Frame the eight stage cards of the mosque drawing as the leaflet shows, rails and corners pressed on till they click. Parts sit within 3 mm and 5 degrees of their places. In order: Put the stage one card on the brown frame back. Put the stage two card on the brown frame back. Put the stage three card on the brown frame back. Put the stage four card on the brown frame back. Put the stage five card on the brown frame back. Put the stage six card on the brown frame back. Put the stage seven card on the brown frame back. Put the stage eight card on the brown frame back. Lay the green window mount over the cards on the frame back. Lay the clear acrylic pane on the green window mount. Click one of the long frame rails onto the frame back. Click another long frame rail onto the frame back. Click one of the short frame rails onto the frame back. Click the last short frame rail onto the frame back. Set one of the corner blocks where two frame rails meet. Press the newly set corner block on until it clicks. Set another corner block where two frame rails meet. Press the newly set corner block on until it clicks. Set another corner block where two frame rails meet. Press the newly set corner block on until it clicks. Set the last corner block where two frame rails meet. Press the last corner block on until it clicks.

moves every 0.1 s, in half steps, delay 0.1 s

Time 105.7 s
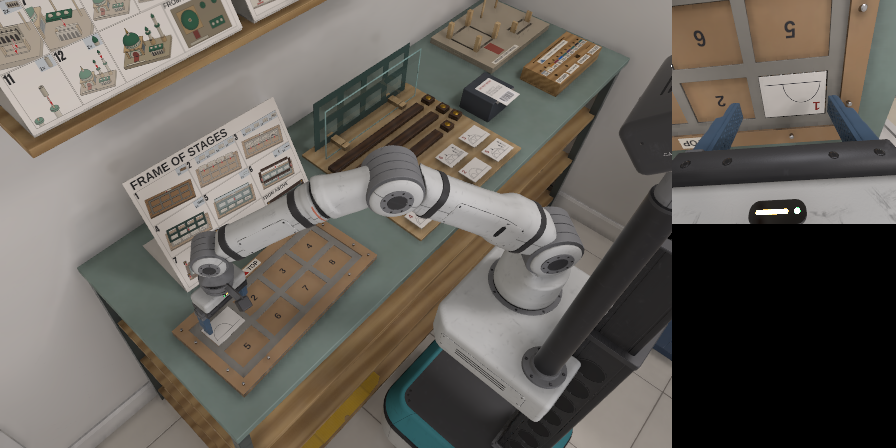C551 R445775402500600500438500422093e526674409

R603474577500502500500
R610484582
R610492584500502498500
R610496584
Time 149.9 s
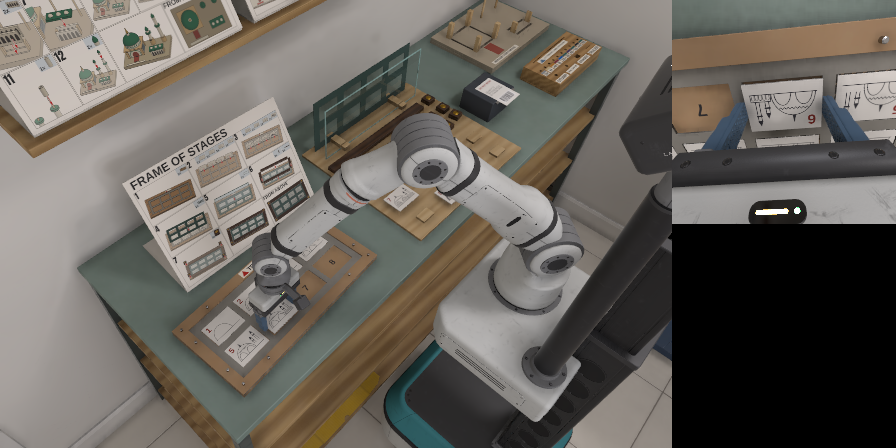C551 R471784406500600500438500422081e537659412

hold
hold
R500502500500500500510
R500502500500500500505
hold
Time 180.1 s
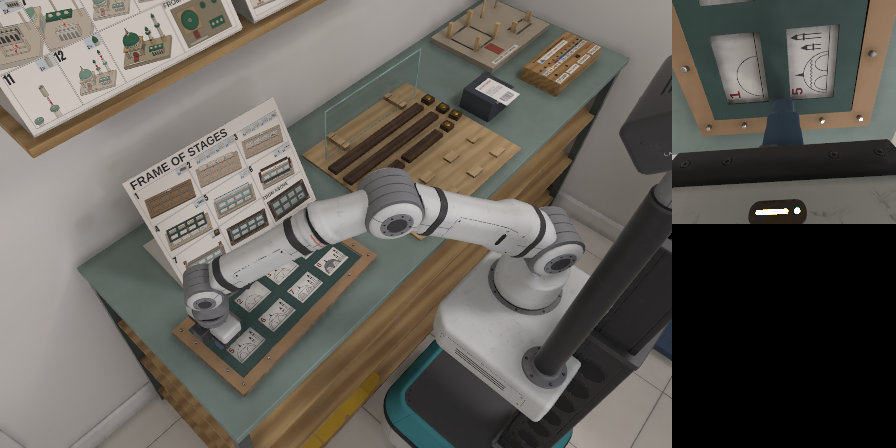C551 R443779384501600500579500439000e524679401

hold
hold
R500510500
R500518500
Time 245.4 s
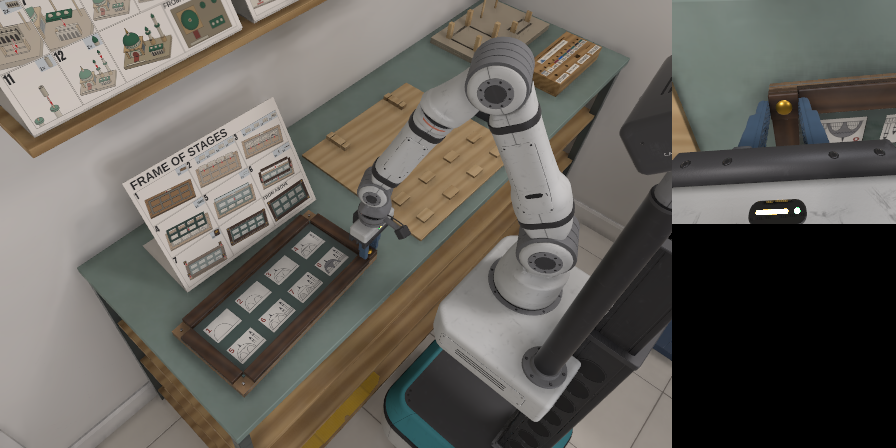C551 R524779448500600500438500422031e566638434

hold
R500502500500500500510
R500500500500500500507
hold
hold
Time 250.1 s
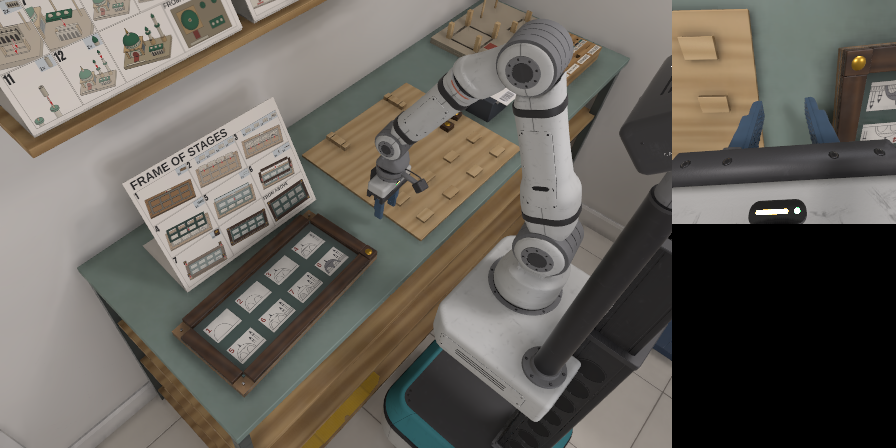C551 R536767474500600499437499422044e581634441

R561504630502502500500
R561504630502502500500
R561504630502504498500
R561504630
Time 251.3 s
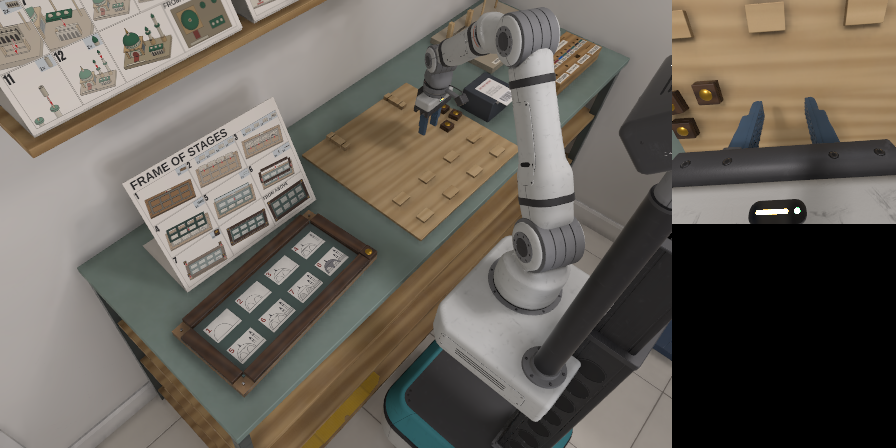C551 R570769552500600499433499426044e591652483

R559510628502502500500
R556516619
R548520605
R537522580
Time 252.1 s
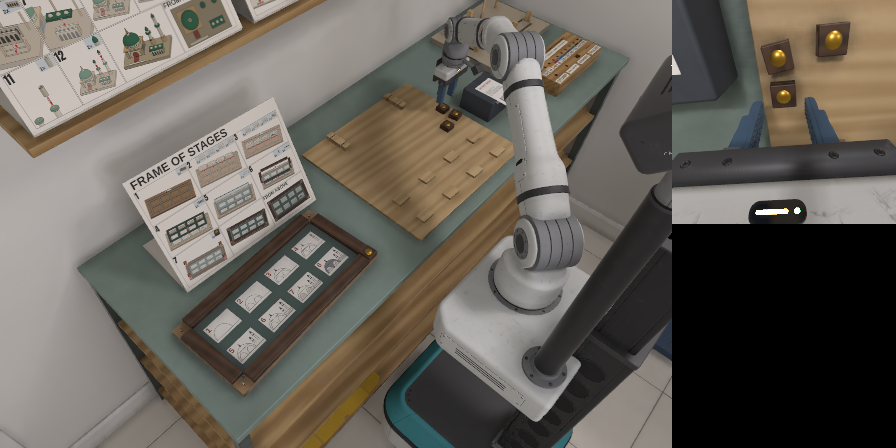C551 R587775590500600500432500427044e598678506

hold
R500500500500502500500
hold
hold
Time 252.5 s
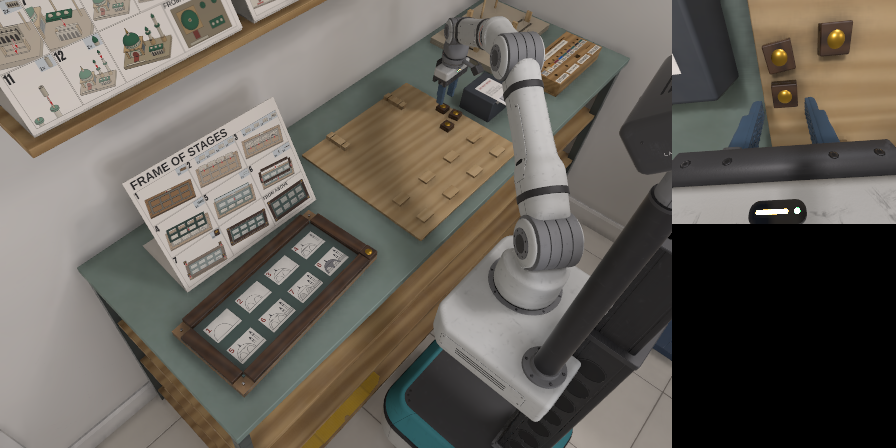C551 R587775590500600500432500427044e598678506

R500516498
R498532498
R498540498
R498530500500500500475
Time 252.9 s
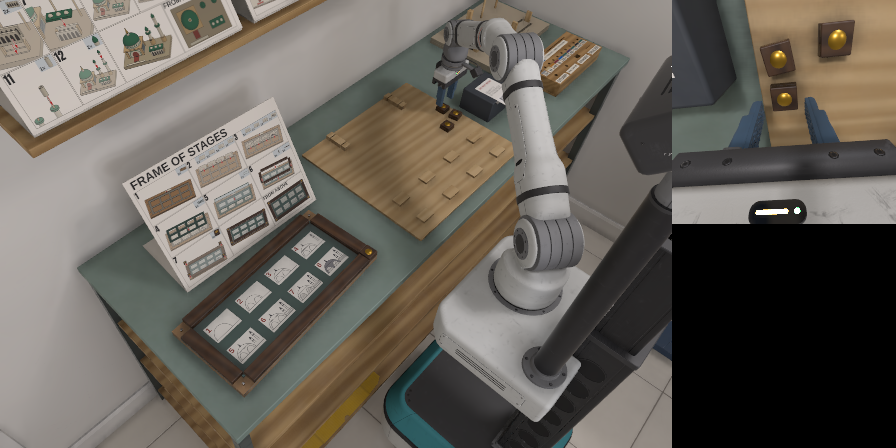C551 R586778590500600500431500427044e598679507

R500516500
R500506500
hold
hold
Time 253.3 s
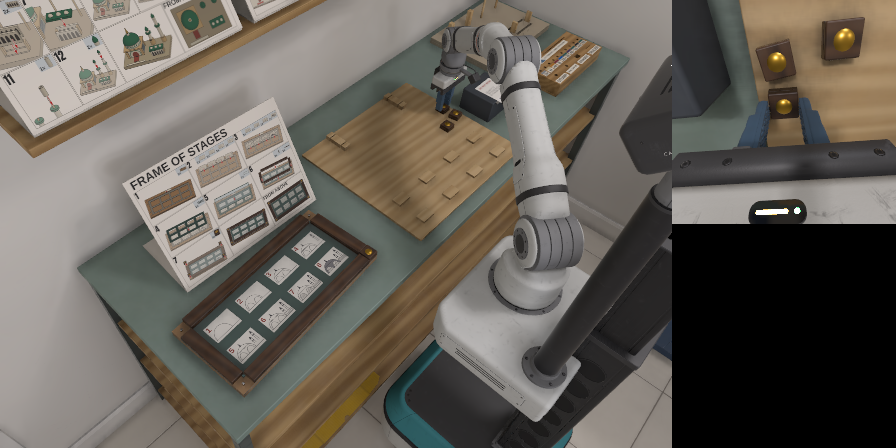C551 R586782590500600500431500427032e598681508

hold
R500496498
R500478498
R498456496
R479436478500498500500
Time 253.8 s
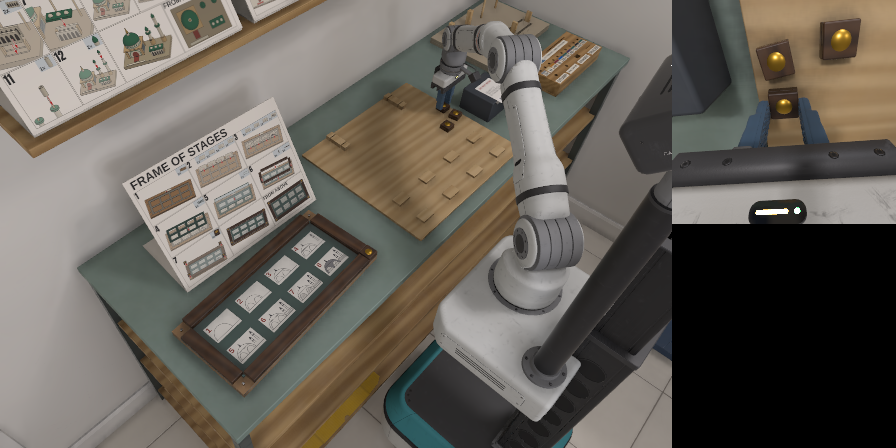C551 R586779590500600500431500427031e598680507

R456432453
R429444423
R413466405
R404484398500498500500
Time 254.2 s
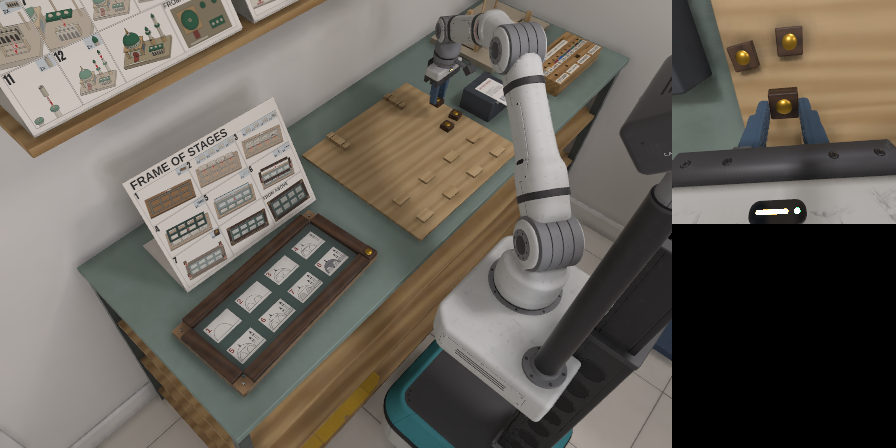C551 R576768578500600500432500427031e595668499

R402490396
R402492394498498500500
R402494394498498502500
R402496394498496502500
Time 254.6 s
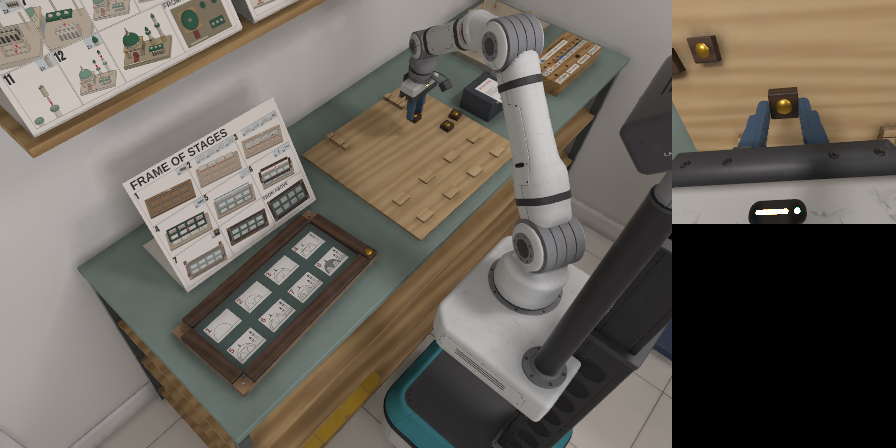C551 R557766557501600500433501426031e586656486

R404496394
R402496394
R402498394500498500500
R402498394500496500500
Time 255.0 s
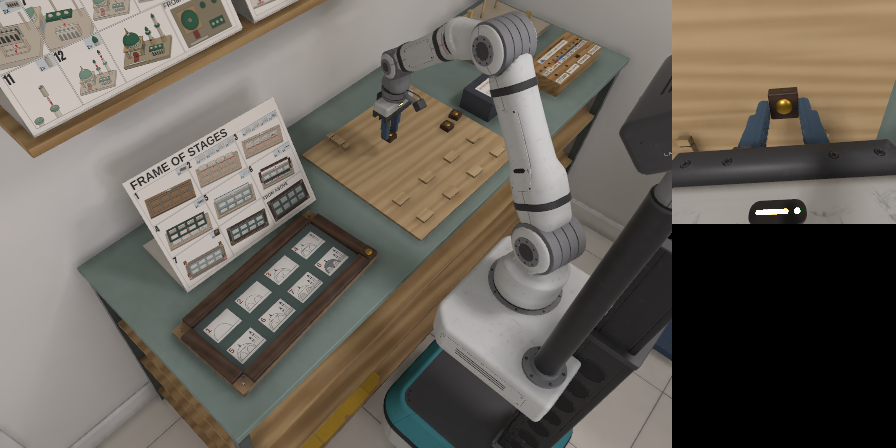C551 R538765535500600500434500425031e578650474

R402496394
R402496394498498502500
R402496394498498502500
R402496394498496500500
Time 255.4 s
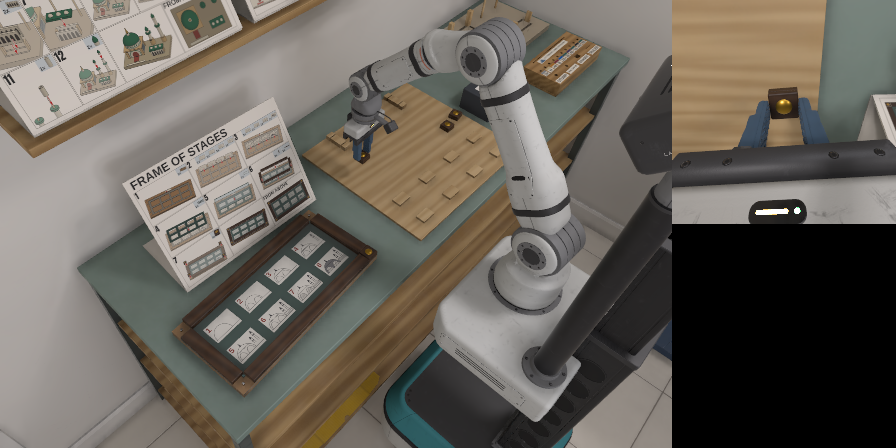C551 R518765514500600501436501423031e569647463

R402498394
R402502394
R404510398498498502500
R413524407
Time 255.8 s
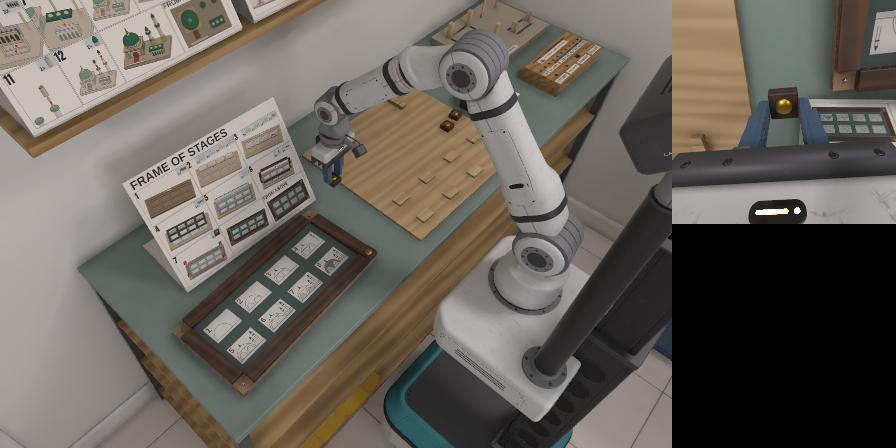C551 R499765492501600500437501422031e561647454

R425538422
R454548451
R480546480
R498530498
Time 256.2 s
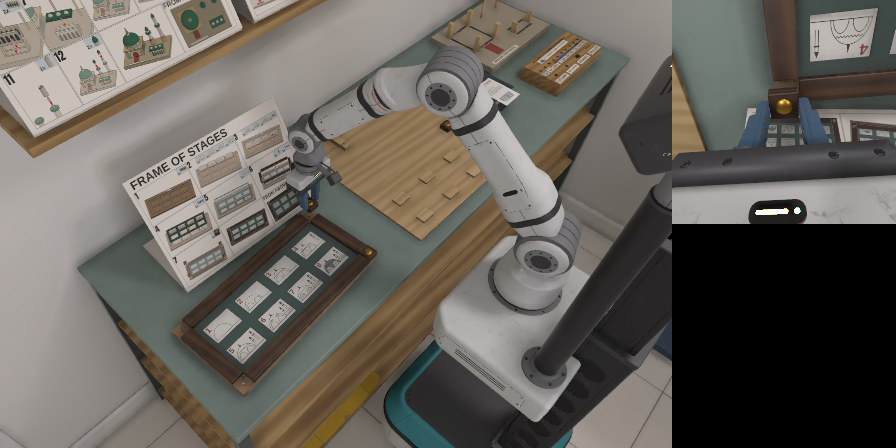C551 R487772479500600500437500422031e551652448

R500512500
hold
hold
hold
R500500502
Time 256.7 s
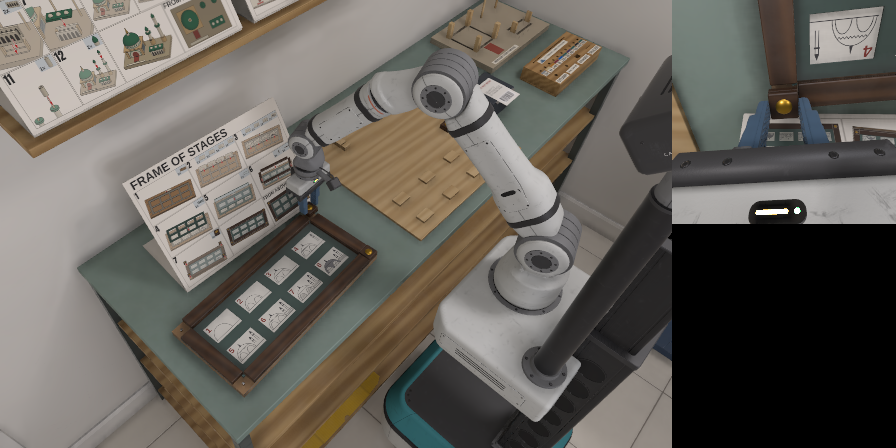C551 R487775479500600500437500422031e549654449

R498506502
R498510502
R498510500
R500508498
R502508496
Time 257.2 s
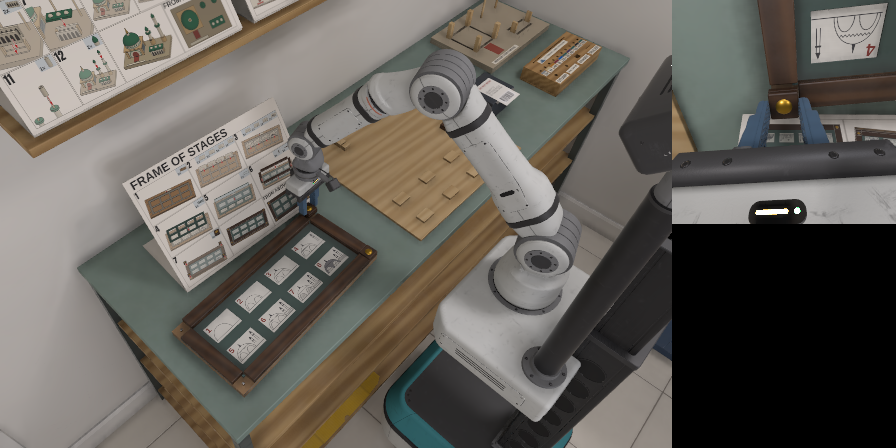C551 R486777479500600500437500422031e548655449

R502510496
R502510498
R500508500
R500508500
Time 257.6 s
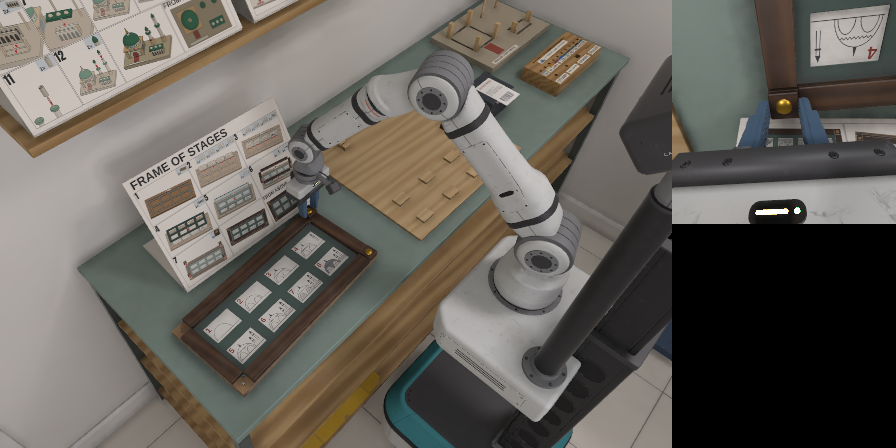C551 R486778478500600500437500422031e547655449

hold
R500502500
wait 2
R500500500500500500510
R500500500500500500507
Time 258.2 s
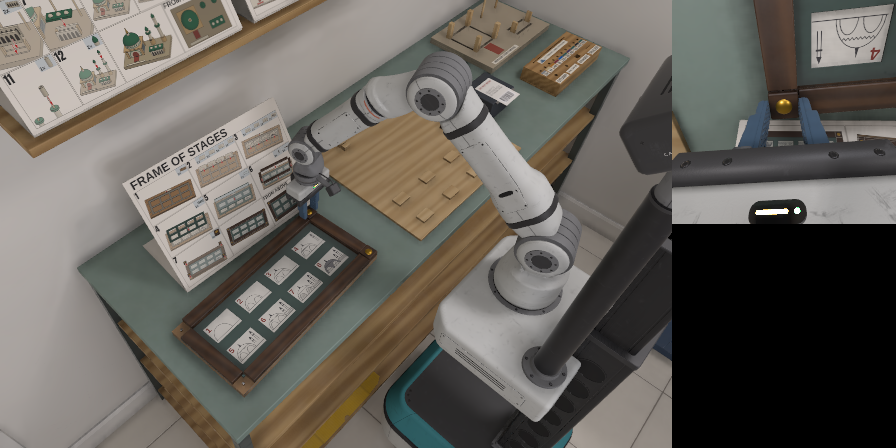C551 R486780478500600500437500422031e547656450

hold
hold
R500498500
R500492500
R500490500
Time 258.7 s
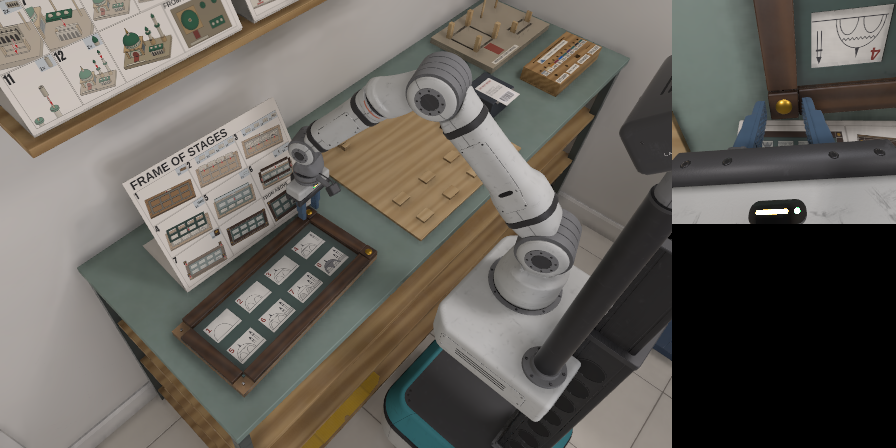C551 R486780478500600500437500422038e547656450

R500490500
hold
hold
R502500500500500500481
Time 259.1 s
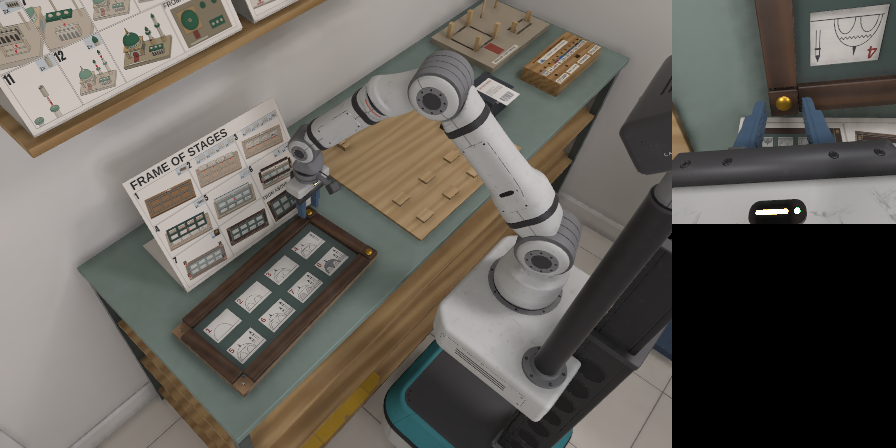C551 R486778478500600500437500422038e547655449

hold
hold
hold
hold
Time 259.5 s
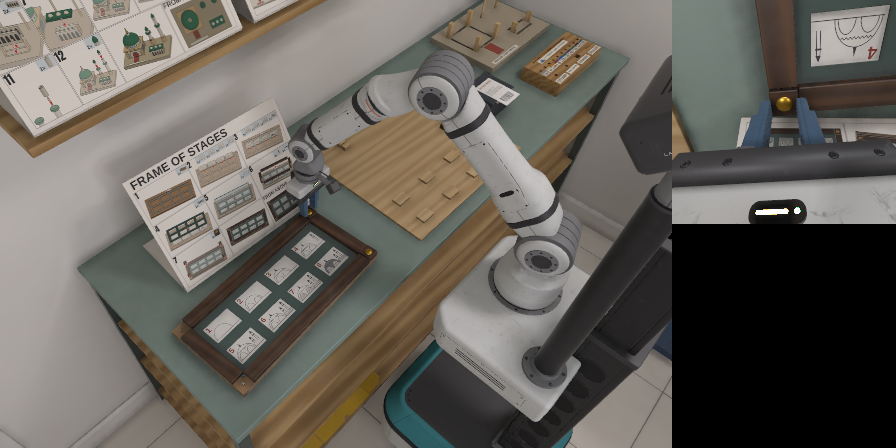C551 R486778478500600500437500422022e547655449

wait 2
R500504498
R500508498
R500514500
R500516500
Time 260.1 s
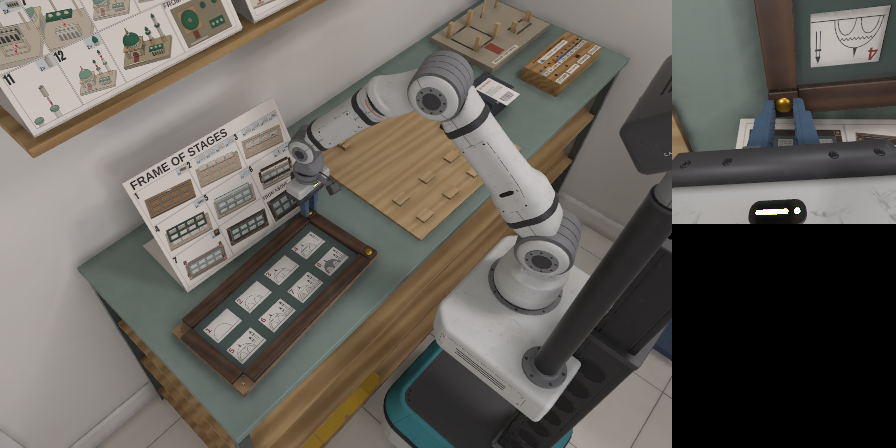C551 R486779478500600500437500422019e547655449

R500520502
R500524502
hold
hold
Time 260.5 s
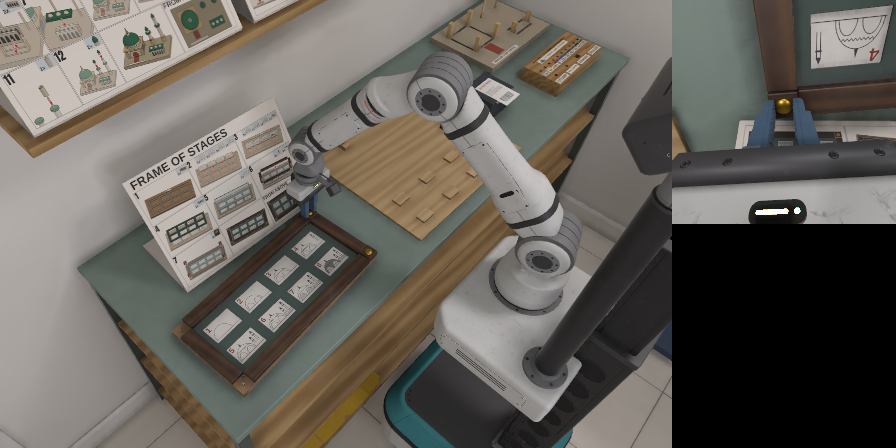C551 R487779478499600500437500422019e546656450

R500514502
R500504502
R500498502
R500494502
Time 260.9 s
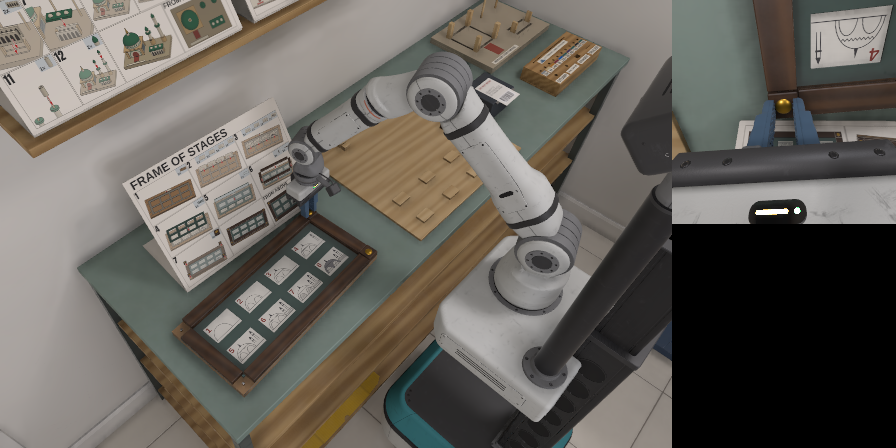C551 R487779478500600500437500422019e547656449

R500492500
hold
hold
hold
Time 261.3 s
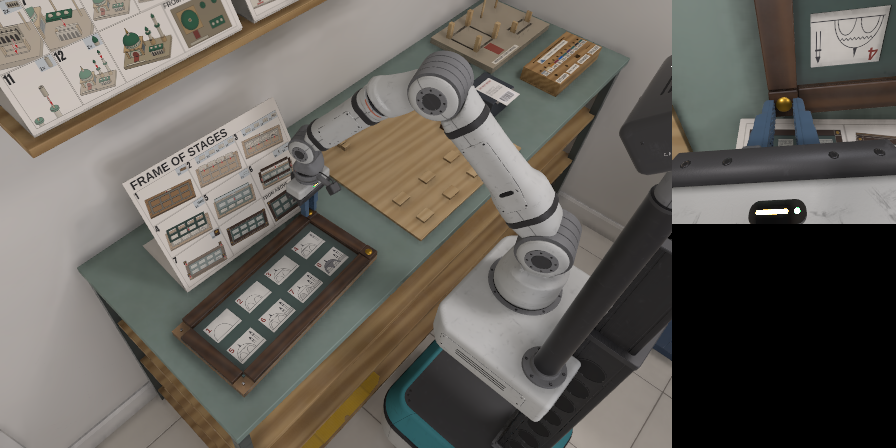C551 R487778478500600500437500422019e547655449

R502480502500500500525
R509460509
R532448531500498500500
R559452556
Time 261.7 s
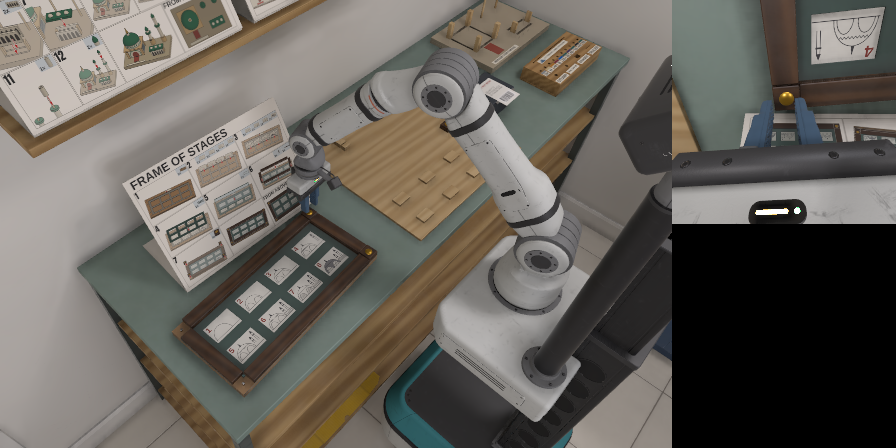C551 R488773479500600500437500422028e549653449

R583466577
R596482588
R601494593502498498500
R601500593
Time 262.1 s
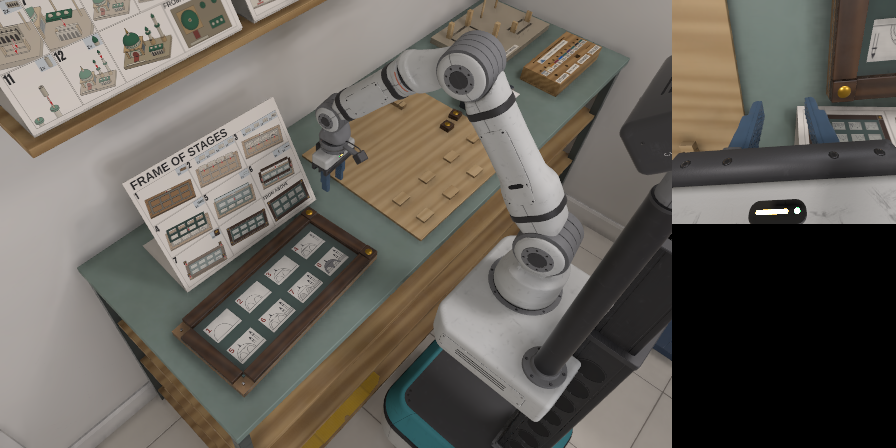C551 R504768495499600499438499421044e560648454

R603502593500496500500
R603502593
R603504595
R601504593502498498500
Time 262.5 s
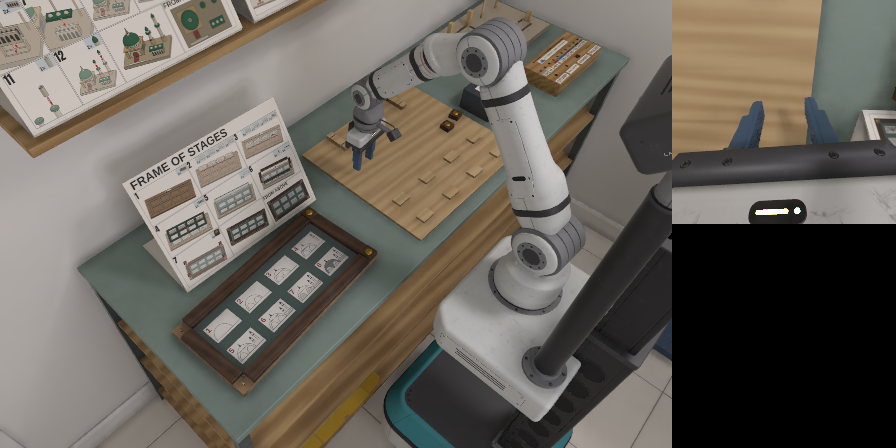C551 R524768514499600499440499420044e569646462

R601504593
R601502593502496498500
R601502593
R601504593
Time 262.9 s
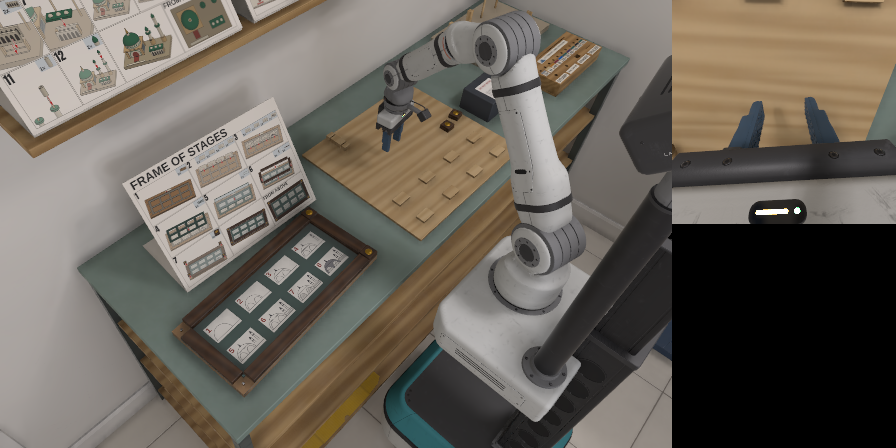C551 R544768533500600500442499419044e578648472

R603504593500498500500
R603504593
R601502593502498498500
R601504593502496498500
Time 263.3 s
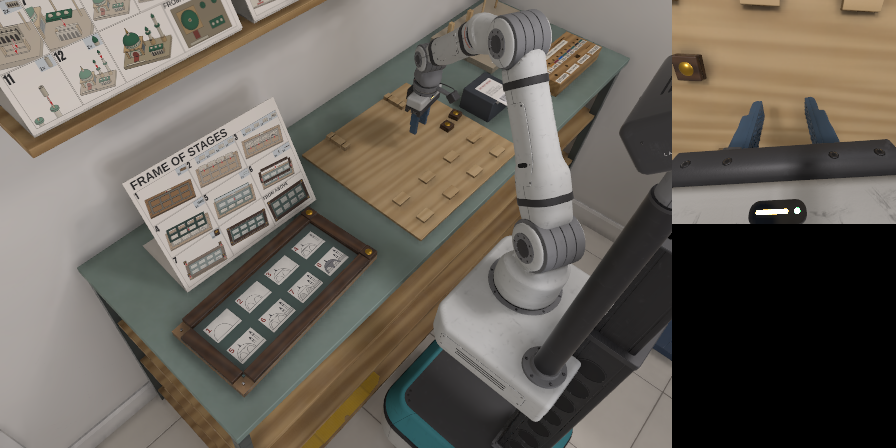C551 R564769552499600499442499418044e587652482

R601506593
R601510591
R592514586
R581518575
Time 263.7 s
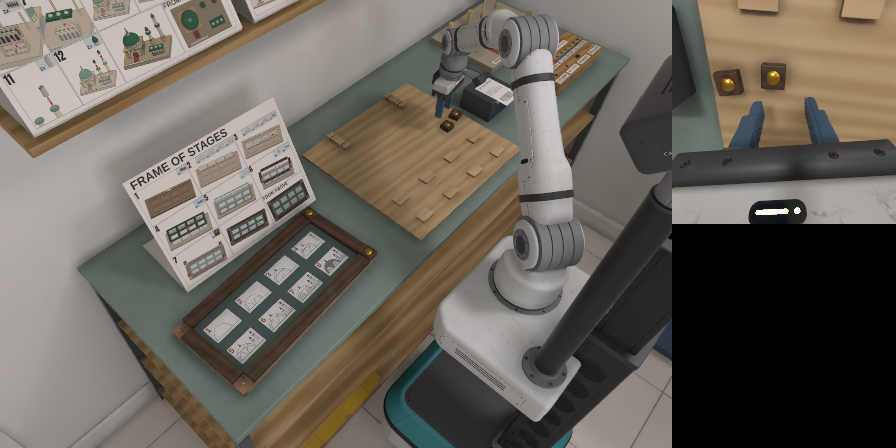C551 R586771573500600499444499417044e598663496

R561520556502498500500
R540518536
R520512518
hold
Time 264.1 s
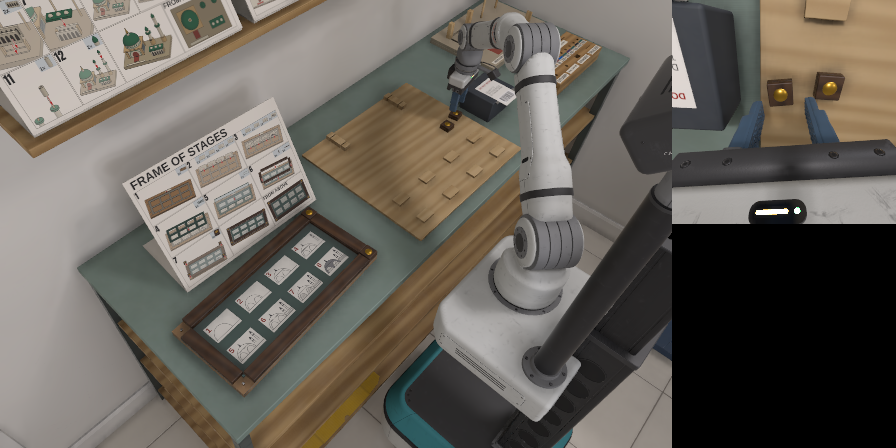C551 R595774582499600500445499417044e602669501

hold
hold
hold
hold
R498516500
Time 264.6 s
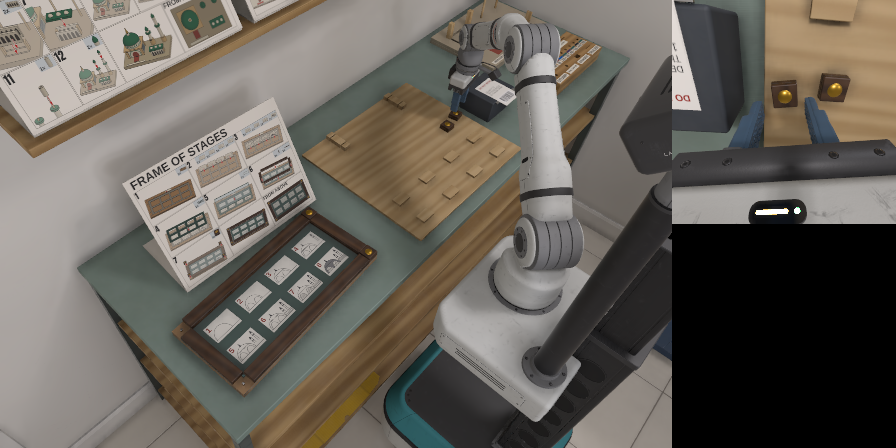C551 R595775582500600500445500417044e603670501

R498532498
R498538498
R500530498500502500475
R500518500
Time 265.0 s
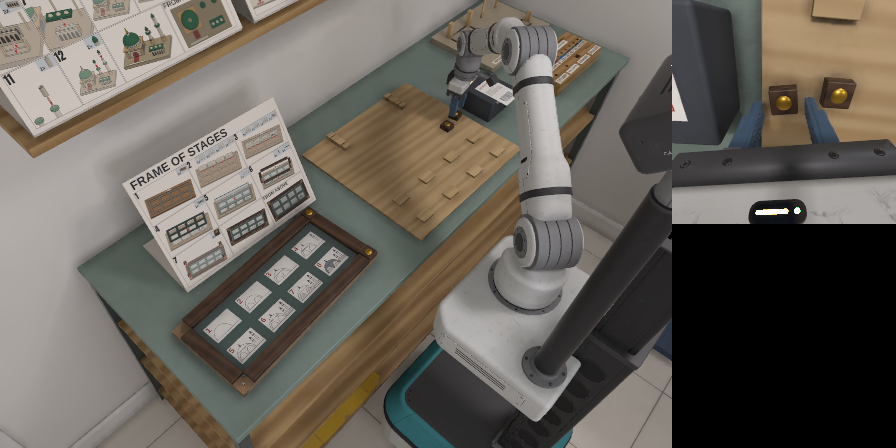C551 R595780582500600500445500417044e603672503

hold
hold
hold
hold
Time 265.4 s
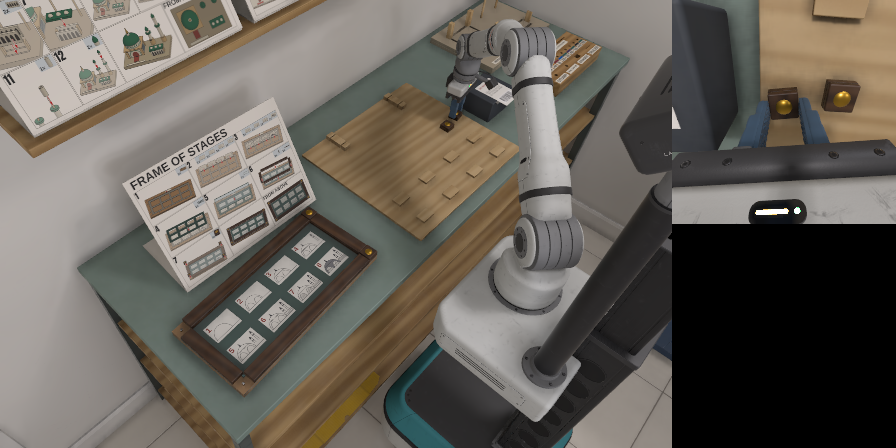C551 R595782582500600500444500417031e602673504

R502496498
R502478498
R497458494
R483444476
R466442449
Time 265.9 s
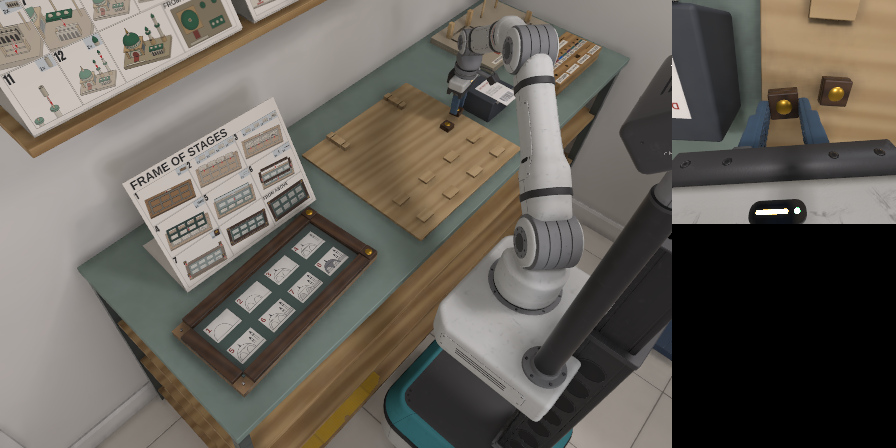C551 R595777581500600500444500417031e603671502

R445452420
R432466397
R425480384
R422486382498502500500
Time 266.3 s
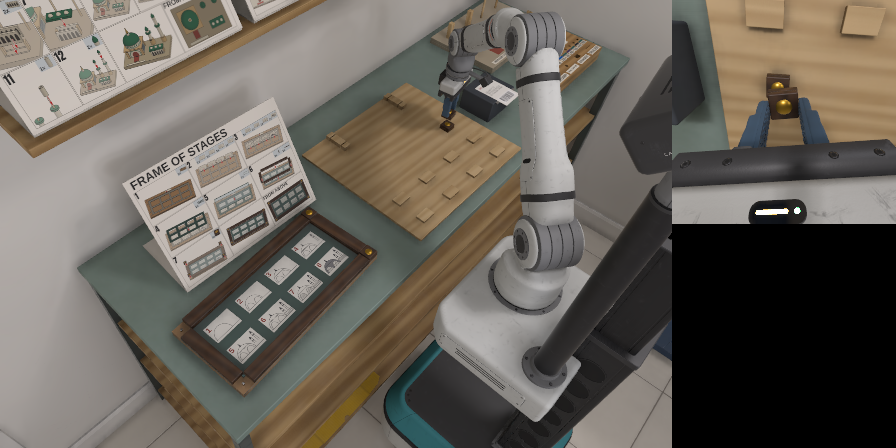C551 R584768564500600501444501417031e598658491

R422490382
R423494384
R422496382
R420498382
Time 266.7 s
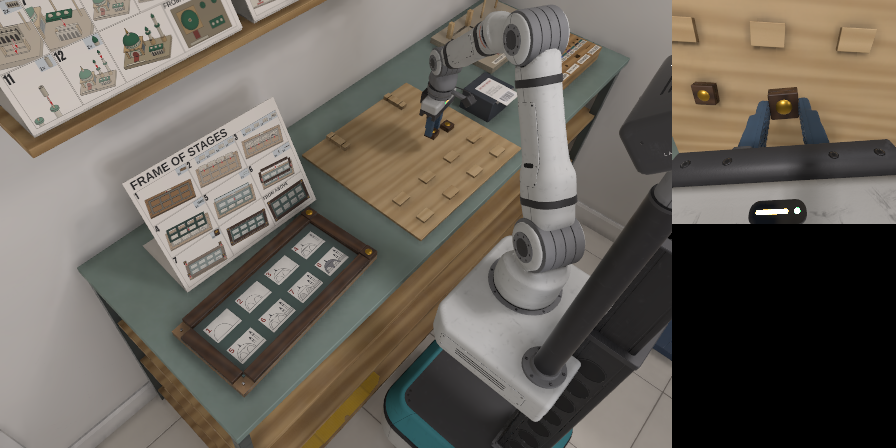C551 R569766540500600501443501418031e592646476

R420498382498502500500
R421498384
R422498382
R420498382
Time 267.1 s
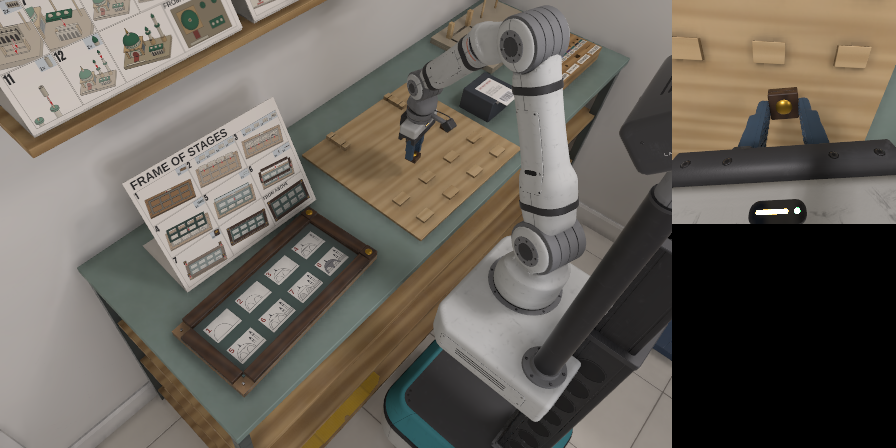C551 R553766516501600500442501418031e586640463

R420498382500502502500
R420498382
R422498382
R420498382
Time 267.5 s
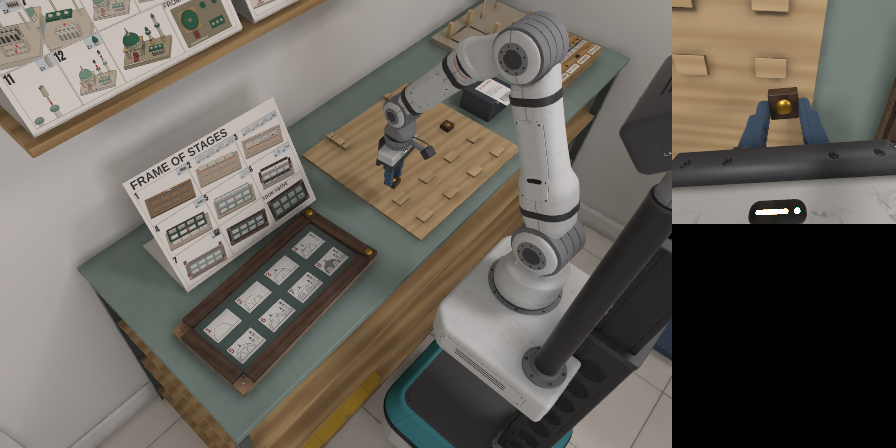C551 R538766492500600501442501419031e581636450

R418498382498502500500
R420498380
R420498380
R420498382498502502500
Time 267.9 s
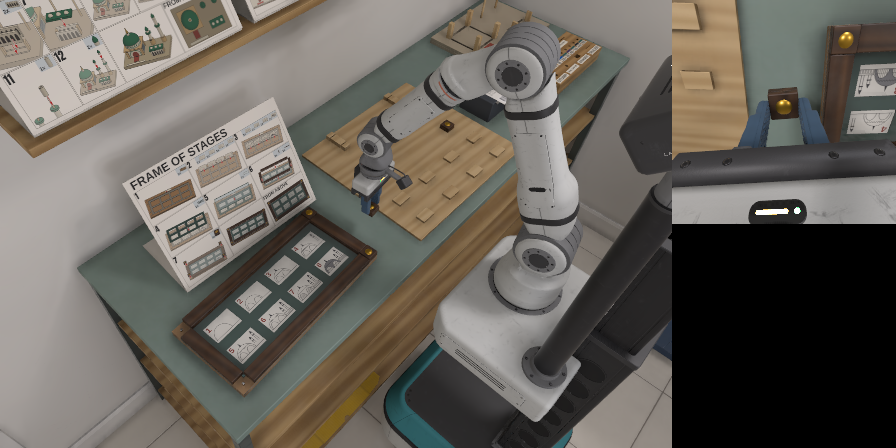C551 R523765469501600501441501419031e576635440

R418498382
R418498380
R418498380
R420498380496502500500
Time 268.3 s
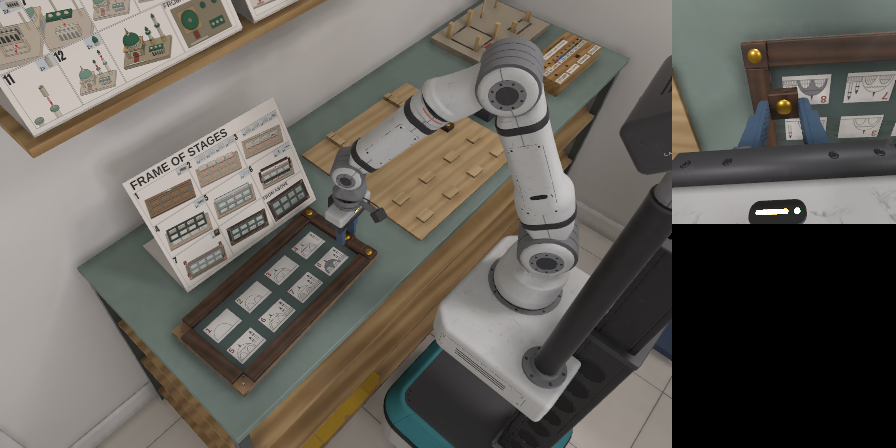C551 R508765445500600501440501420031e569636431

R420498382
R420498380
R418498380
R418498380500502502500
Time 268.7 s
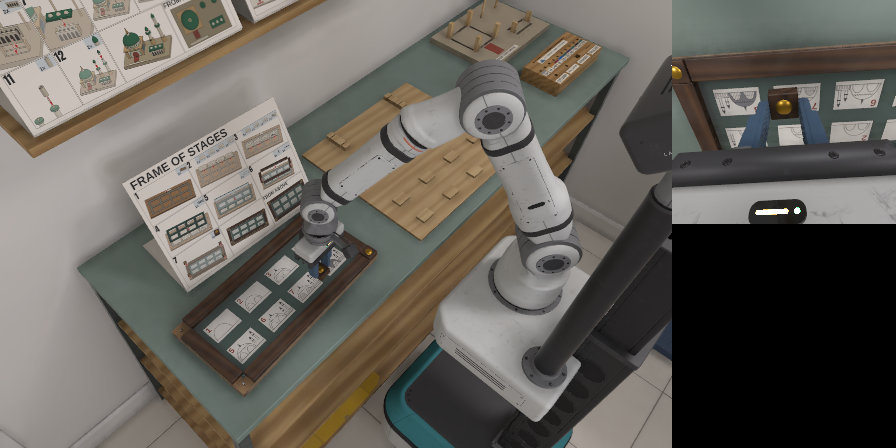C551 R493764421501600500439500420031e561640421

R420500380
R420500380
R418502380
R418504382498502500500
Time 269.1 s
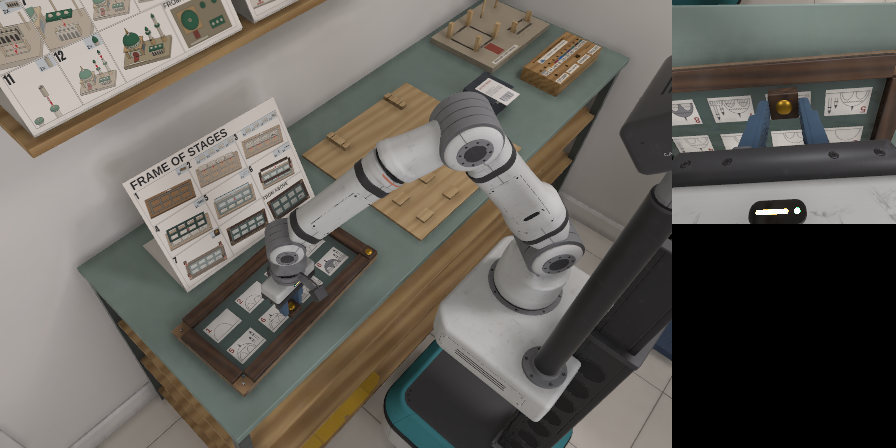C551 R478764397500600501439501421031e551647410

R420510382
R423514384
R430526393
R442536412
